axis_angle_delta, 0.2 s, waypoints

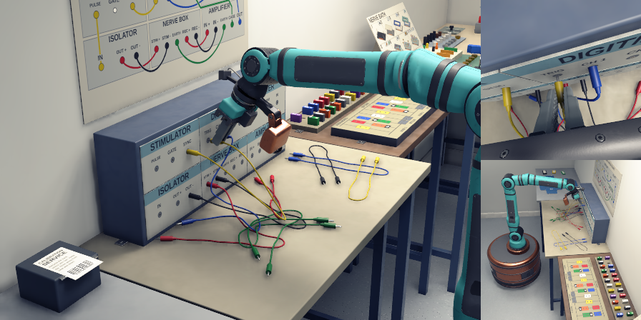R 720 99 182, 47 21 -86, 24 -97 -11, 10. Camera -421 1144 760, 66 -65 -38, -70 -71 -2

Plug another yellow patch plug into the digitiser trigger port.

position: 1.6 0.4 -0.2; rotation: 0.25 -0.97 0.00 1.8; gripper: 0.0
